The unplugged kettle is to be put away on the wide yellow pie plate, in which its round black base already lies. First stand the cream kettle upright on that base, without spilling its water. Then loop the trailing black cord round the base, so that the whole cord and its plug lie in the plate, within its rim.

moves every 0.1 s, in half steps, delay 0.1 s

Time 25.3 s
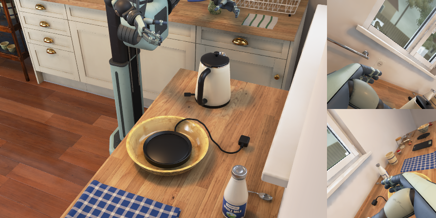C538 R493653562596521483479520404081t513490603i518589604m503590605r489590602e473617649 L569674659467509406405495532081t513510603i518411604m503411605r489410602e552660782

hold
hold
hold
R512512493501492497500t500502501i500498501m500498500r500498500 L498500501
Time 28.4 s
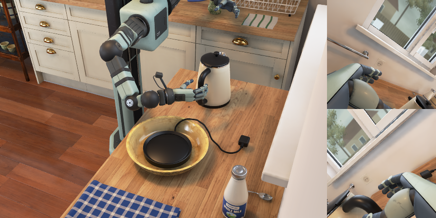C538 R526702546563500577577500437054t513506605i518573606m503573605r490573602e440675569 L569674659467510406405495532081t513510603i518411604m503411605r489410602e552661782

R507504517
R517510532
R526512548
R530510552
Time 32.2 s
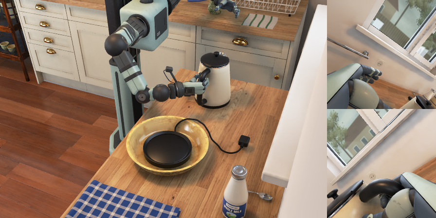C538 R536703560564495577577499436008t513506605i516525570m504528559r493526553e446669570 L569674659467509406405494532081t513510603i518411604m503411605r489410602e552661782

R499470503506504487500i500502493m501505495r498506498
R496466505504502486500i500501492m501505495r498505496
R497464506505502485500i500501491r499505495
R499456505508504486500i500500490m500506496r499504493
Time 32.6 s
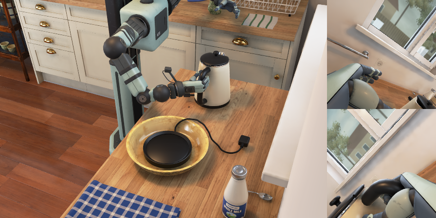C538 R536699560565487575575496434011t513506605i516529565m505531556r491530553e444671570 L569674659467510406406494532081t513510603i518411604m503411605r489410602e551661782

R499450503507508489500i500500489m499506497r500504493
R497450502507508491500i500500489r500504493
R497456502506508494500
R497472502
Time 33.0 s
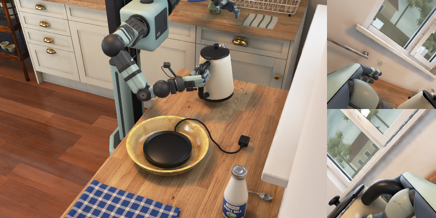C538 R537691559567481571572492431013t514504605i516530561m504531556r492529550e443668571 L569674659467510406406494532081t513510603i518411604m503411605r489410602e551661782

R498484504
hold
hold
R497490506506500494500
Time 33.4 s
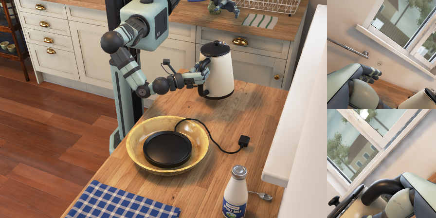C538 R537689558569481570570493429015t514503604i516530560m504531556r492529549e442666571 L569674659467510406406494532081t513510603i518411604m503411605r489410602e551661782

hold
R498488501505504497500
R498482489506510499500
R497474476504520500500
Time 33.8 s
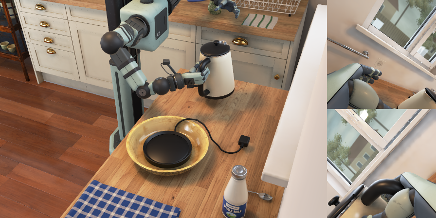C538 R537688558569480569569493428015t514503605i516530560m504531556r492529549e442666571 L569674659467510406406494532081t513510603i518411604m503411605r489410602e551661782

R496466465505528501500
R495460456505534501500e512448521
R493458453505538501500e530438527
R493462453504540502500e532442527
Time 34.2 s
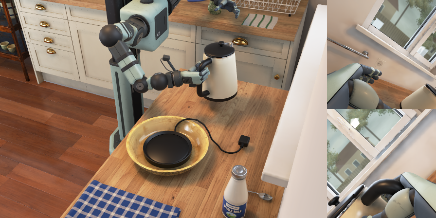C538 R537683548583482552552496415015t514503604i516530560m504531556r492529549e444654576 L569674659467510406406494532081t513510603i518411604m503411605r489410602e551661782

R490466455505540501500e530450527
R485472458504538500500e536456525
R478478459503538498500e546460526
R477484460503540498500e550466526
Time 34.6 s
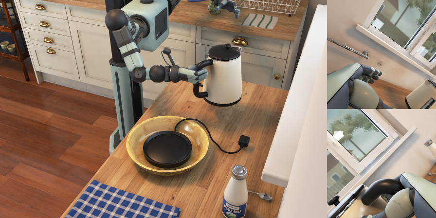C538 R535679538594485530530498405014t514503605i516530560m504531556r492529549e449646581 L569674659467510406405494532081t513510603i518411604m503411605r489410602e551661782

R476486463504540495500e541474522
R475486466503540494500e540478521
R471488463501540495500e534482519
R473490462502540496500e524484521
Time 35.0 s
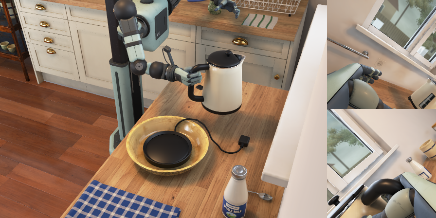C538 R531678528599486502502499400015t514503604i516530560m504531556r492529549e457639587 L569674659467510406406494532081t513510603i518411604m503411605r489410602e551661782

R473490462502540496500e528484523
R471488466501540495500e520484523
R468486470501540495500r500505500e497488515
R462488476501542495500r499507501e476494507
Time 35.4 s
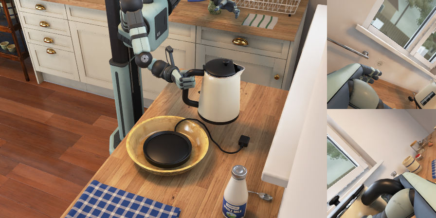C538 R525678518596487475474499403014t514503605i516530560m504531556r492529549e463634592 L569674659467510406405494532081t513510603i518411604m503411605r489410602e551661782

R457488481500542496500m501506497r499508501e461504493
R451490487500542496500e436524470
R450492490499540494500t499501500r500506497e413550447
R452492493499536494500t499500500r500505495e420572436
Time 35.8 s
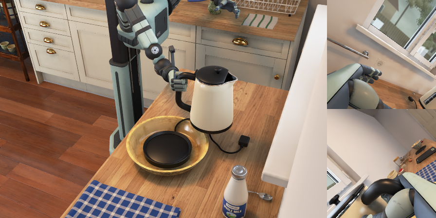C538 R517678512585487448448500415013t514505605i516530560m505531556r492531553e455633592 L569674659467510406406494532081t513510603i518411604m503411605r489410602e551661782

R454492497500534496500e440588433
R460490498498534497500e449616425
R464490498497530495500e454642425
R466492497497526495500e458662437
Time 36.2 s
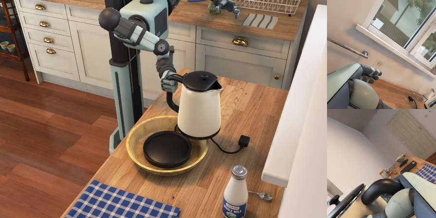C538 R508679510570488430429499429014t513504605i516530560m505531556r492530551e440650580 L569674659467510406406494532081t513510603i518411604m503411605r489410602e551661782

R463496496497526495500m499505496r499502496e463658461
R456494496497530495500r499504495e460636484 Le500498496
R448488498494536494500m498506496r499505494e468592500
R447488505494538494500m499506497r499505495e482550506
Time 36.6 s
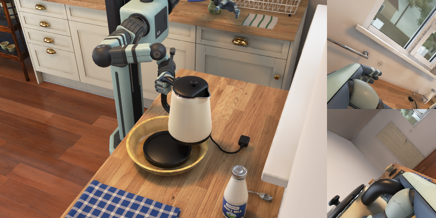C538 R501680508556489418417499444015t514503605i516530560m505531555r492530550e431683571 L569674659467510406405494532081t513510603i518411604m503411605r489410602e552660782

R454496509495536496500e497518502
R462508511494530494500m501507498
R469524514494524494500
R477530516495518496500m501506496r501504499
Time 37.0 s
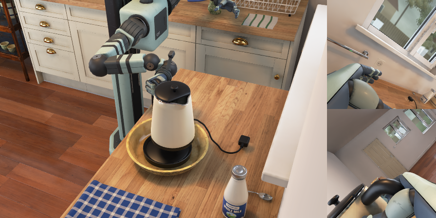C538 R490682507533489406406498467014t513503605i516530559m504531556r491530550e427691572 L569674659467510406406494532081t513510603i518411604m503411605r489410602e551661782

R483526515495514496500r501506498
R487512513495510496500m501506496r501507498
R493500509
Rr499506497
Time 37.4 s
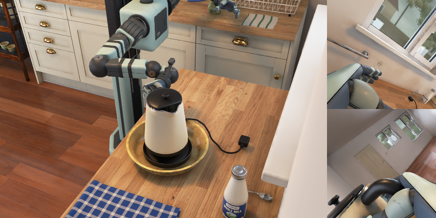C538 R485689509523489403403499477014t514503605i516530560m505531556r493530551e427692572 L569674659467510406405494532081t513510603i518411604m503411605r489410602e551661782

Rm500506497r498505496
hold
Rm499505496r499503496
Rm498506496r499504495
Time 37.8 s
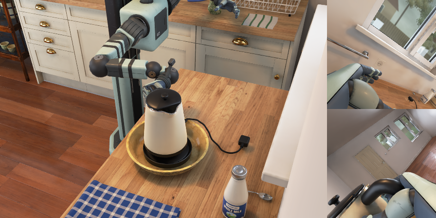C538 R485689509522489403403499478014t514504605i516530560m505531556r492530551e427692572 L569674659467510406405494532081t513510603i518411604m503411605r489410602e551661782

R498488508m498506497
R499486510r500505495
Rm500507497
Rm501507497r501506496
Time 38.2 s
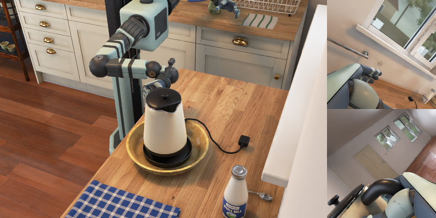C538 R485689509522489403403499478014t513503605i516530559m503531556r491530550e427692572 L569674659467510406405494532081t513510603i518411604m503411605r489410602e551661782

R499490505
hold
R499492505
R501496506494500497500
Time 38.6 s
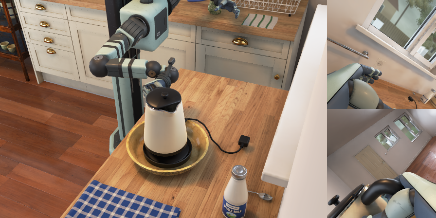C538 R485689509522489403403499478014t514503605i516530560m504531556r493530550e427692572 L569674659467510406405494532081t513510603i518411604m503411605r489410602e551661782

R503500505
R503502505492500498500
R503502505
R501502506492500498500
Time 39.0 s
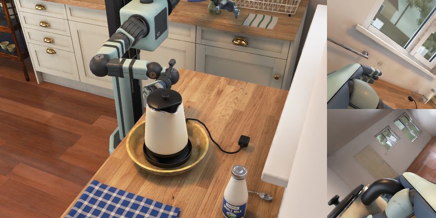C538 R486691509522487403403498478014t514503605i516530560m504531556r493530550e428691571 L569674659467510406405494532081t513510603i518411604m503411605r489410602e551661782

R500502504
R500502504491500496500
R500500504489500497500
R501502506489500497500
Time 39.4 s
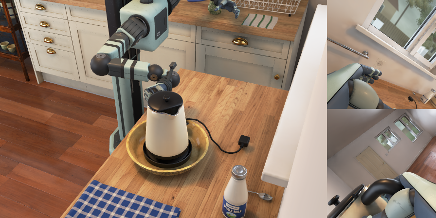C538 R487693509522485404403498478015t514503605i516530560m504531556r493530550e429690571 L569674659467510406405494532081t513510603i518411604m503411605r489410602e551661782

R499502505
R499502505494500497500
R498502504
R498502504
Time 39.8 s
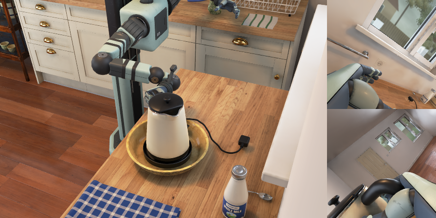C538 R487695509523483404403498477014t514503605i516530560m504531556r493530550e430688570 L569674659467510406405494532081t513510603i518411604m503411605r489410602e551661782

R499502505
R499506505
R498506504495500499500
R498492501496500498500
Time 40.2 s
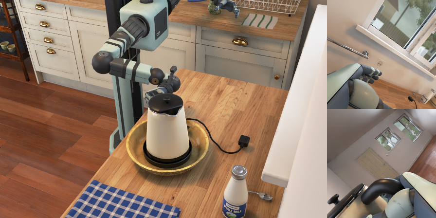C538 R487696510522482404403498478014t514503605i516530559m504531556r493530550e431688570 L569674659467509406405495532081t513510603i518411604m503411605r489410602e551661782

hold
hold
hold
hold
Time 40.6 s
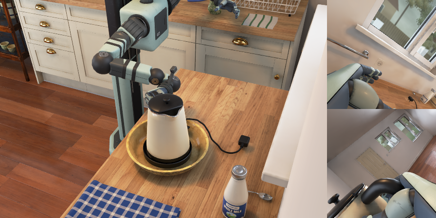C538 R487696509522483404403498477015t514503605i516530558m505531556r493530550e431688570 L569674659467510406406494532081t513510603i518411604m503411605r489410602e552661782

hold
R499492505496500500500
R498492504498498501500
R498492504500498500500
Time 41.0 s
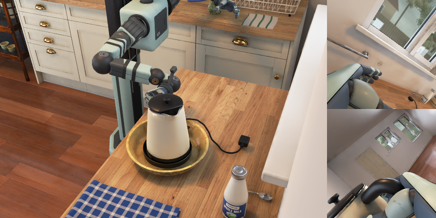C538 R487696509523482404403498477015t514503605i516530558m505531556r493530550e431688570 L569674659467510406405494532081t513510603i518411604m503411605r489410602e552661782

R499492505502500499500
R499492505502500499500
R499492505501500502500
R502492508500498500500
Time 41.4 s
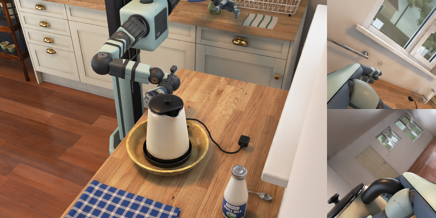C538 R487696509523486404403497477015t514503605i516530558m505531556r493530550e430689571 L569674659467510406406494532081t513510603i518411604m503411605r489410602e552661782

R504492511499496498500
R505494513497496499500m500503497r498502498
R508494514497496499500i500501494m500505495r498504497
R507494512i500502494r497505497
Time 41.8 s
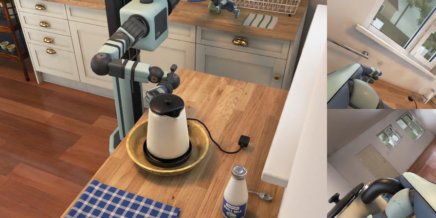C538 R488696510525488404403497475014t514504605i516530558m505531556r492530551e429689571 L569674659467510406406494532081t513510603i518411604m503411605r489410602e552661782

R502494508
Ri501503495m500506496r499505496
Rr500505495
hold
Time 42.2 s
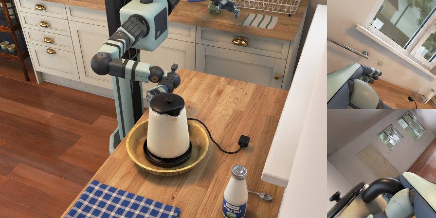C538 R489696511526489404403497474014t513505605i516531559m505531555r490530551e429689571 L569674659467510406405494532081t513510603i518411604m503411605r489410602e552661782

R504494511
R508496518
R510498522
R511498519
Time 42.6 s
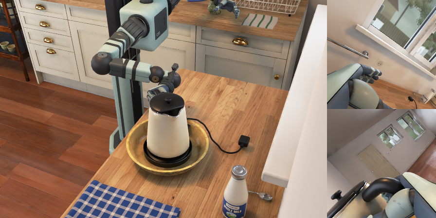C538 R490696512526489404403497474014t513505605i517531559m505532556r491531551e430688570 L569674659467510406405494532081t513510603i518411604m503411605r489410602e552661782

R506498515
R503498510
hold
hold
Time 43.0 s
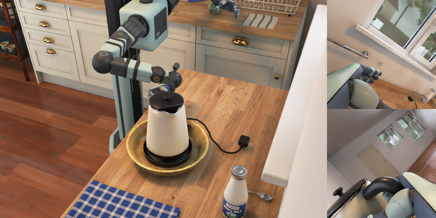C538 R491697514526488404403497474015t513505605i517532559m505532556r491531552e431687570 L569674659467510406406495532081t513510603i518411604m503411605r489410602e552661782

R499498503501500502500i500501497m500501499r500500499
R497498499i500500499m500500499r500500499
R494498497i500501500m500501500r500501500
Rt500499500
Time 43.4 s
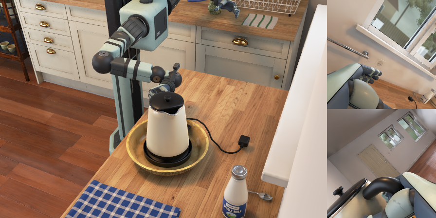C538 R491697513526489404404496474014t513504605i517532559m505531557r491530553e431687570 L569674659467510406405494532081t513510603i518411604m503411605r489410602e552661782

R494500501499498498500t500498500i500501499
R494500506t500497500i500500501m500501502r500501502
R495500508t500493500i501511530m499510528r499508529 L498498504
R496500509t500490499i501540543m499538544r498530545
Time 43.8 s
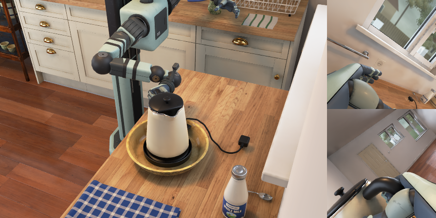C538 R490697513527490404404496473016t513503605i517532561m505532558r491530554e430689571 L569674659467510406405495532081t513510603i518411604m503411605r489410602e552661782

R497498506t500489499i501558534m498549539r496556539
Ri500539514m499535519r497539520
Ri500513501m501518504r502522504
Rt501500500r501505500
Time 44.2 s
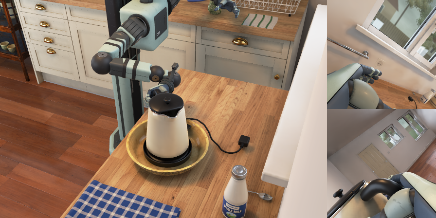C538 R490697514527489404404496473074t513491604i518581605m503574605r488575602e430689571 L569674659467510406406495532081t513510603i518411604m503411605r489410602e552661782

Rt500501500i500499500m500504500r501504500
Rt500502501
R498500501t500502501
R498502501t500503501m500501500r500501500
